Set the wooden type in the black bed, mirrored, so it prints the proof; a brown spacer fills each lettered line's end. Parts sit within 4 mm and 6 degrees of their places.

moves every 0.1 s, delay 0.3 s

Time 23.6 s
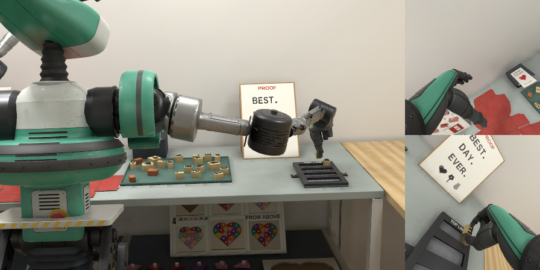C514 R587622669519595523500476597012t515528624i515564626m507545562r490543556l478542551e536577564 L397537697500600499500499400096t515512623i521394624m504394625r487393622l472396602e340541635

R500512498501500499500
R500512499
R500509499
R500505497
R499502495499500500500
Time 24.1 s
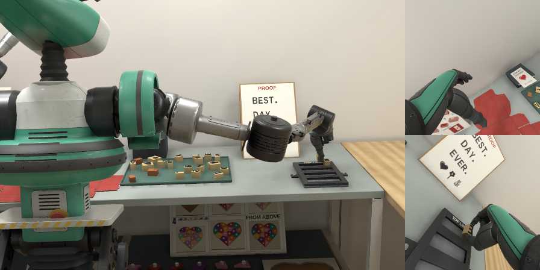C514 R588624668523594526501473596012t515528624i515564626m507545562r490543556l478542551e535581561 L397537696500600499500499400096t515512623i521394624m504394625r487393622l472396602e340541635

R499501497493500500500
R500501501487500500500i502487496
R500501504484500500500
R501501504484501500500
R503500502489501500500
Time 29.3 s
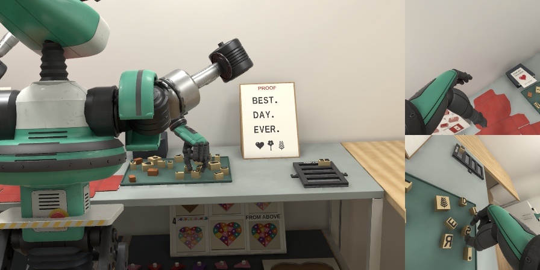C514 R488627653495599488592500461014t515528624i515568625m506544574r490540566l478539559e516540613 L397537697500600499500499400096t515512623i521394624m504394625r487393622l472396602e340541635

Rt501511497i502489497
R500495500m500500497r500500497l501500497
R500488500t500511497i501489497m500500497r500500497
R501482500m500500497r500500497l500500498
R503479500m500500497r500500497l500500498
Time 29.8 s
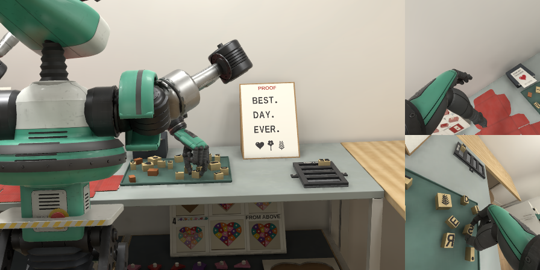C514 R488629652494599488592501461011t515529624i516565625m506544571r490540564l479539558e515540614 L397537697500600499500499400096t515512623i521394624m504394625r487393622l472396602e340541635

R509479501500497500500t501510497m500500497r500500497l500500498e503489490
R517483502500493499500e504489488
R528488504499487498500m500500497r500501498l500501498e509494484
R540495506498480497500
R548498507498474497500
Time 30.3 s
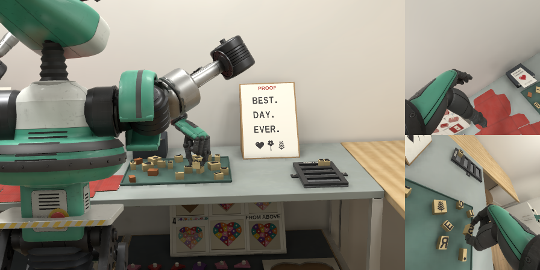C514 R490621653494599488593501463011t515529624i515565625m506544567r490540559l479540554e517537610 L397537697500600499500499400096t515512623i521394624m504394625r487393622l472396602e340541635

R554500507499469496500m500501498r499501499l500501499
R556500507500466495500
R557500507500465495500e529537448
R552500506500468495500r500502499e527555444
R542501505501473495500e518574449
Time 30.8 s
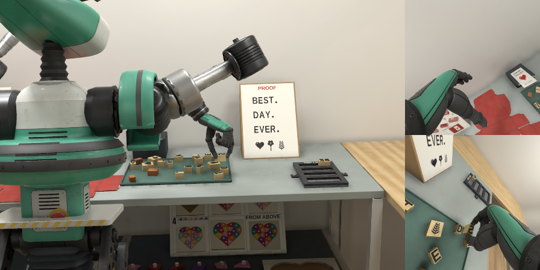C514 R511618656503599486600497501011t515529624i515565625m506544563r490541557l478541552e526537597 L397537697500600499500499400096t515512623i521394624m504394625r487393622l472396602e340541635

R534501506502476496500e506581456
R536502506502476496500e495577462
R546501506502472496500e488562463
R554501505503468495500e486544466
R558500505504466495500
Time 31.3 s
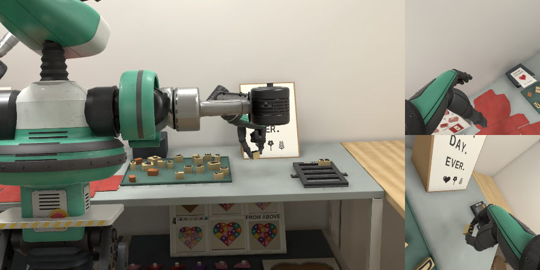C514 R536618661516598492585491552011t515529624i515565625m506545562r490543556l478541551e537567571 L397537696500600499500499400096t515512623i521394624m504394625r487393622l472396602e340541635

R558500505504466496500
R555499505505467496500
R550499504505471497500
R541502503505476498500
R531505503504482498500
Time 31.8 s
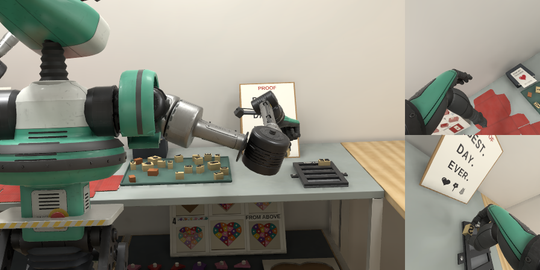C514 R563618665522597507542484589011t515529624i515565625m506545562r490543556l478541551e532587557 L397537696500600499500499400096t515512623i521394624m504394625r487393622l472396602e340541635

R520507501503488498500
R512506500502493499500
hold
hold
hold
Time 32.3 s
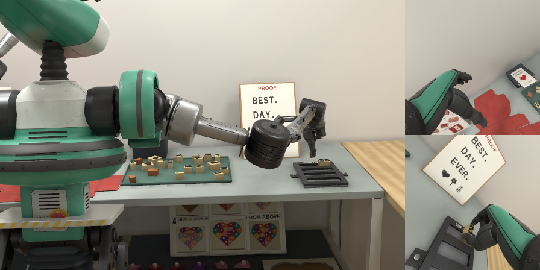C514 R582621668519596521503478597011t515529624i515565625m506545562r490543556l478541551e534584561 L397537697500600499500499400096t515512623i521394624m504394625r487393622l472396602e340541635

hold
R501507499502500500500
R502515499503500501500e498506498
R501516499
R501511498
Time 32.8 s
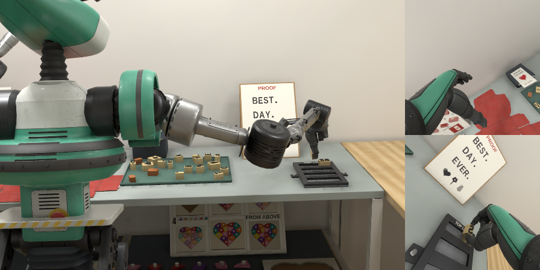C514 R583622668519595523500477597011t515529624i515565625m506545562r490543556l478541551e534584562 L397537697500600499500499400096t515512623i521394624m504394625r487393622l472396602e340541635

R500505496501501500500
R499502494500500500500
R499500498494500500500
R500501502487500500500
R500501504483500500500
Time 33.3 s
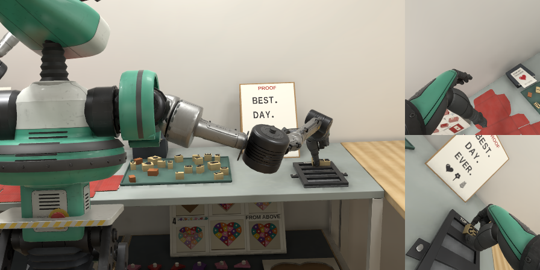C514 R583628667518595526501474596011t515529623i515565625m506545562r490543556l478541551e533587561 L397537697500600499500499400096t515512623i521394624m504394625r487393622l472396602e340541635

R501500504483500500500
R504499502489500500500
R506498500
R506500499500501501500
R505500499
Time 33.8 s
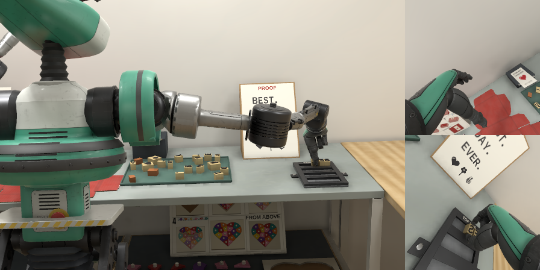C514 R583629668518598505500495600011t515530623i515566625m506545562r490543556l478541551e536575569 L397537697500600499500499400096t515512623i521394624m504394625r487393622l472396602e340541635

R503500499500500501500
hold
hold
hold
Rt500504499i501494498
